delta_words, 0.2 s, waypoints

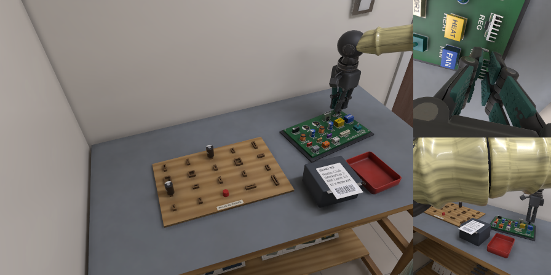R 420 700 942, 1 100 0, -42 0 91, 10. Base. Camera 766, -6 65 75, 100 9 0

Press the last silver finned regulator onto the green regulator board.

R down 3 close 10 B500500500
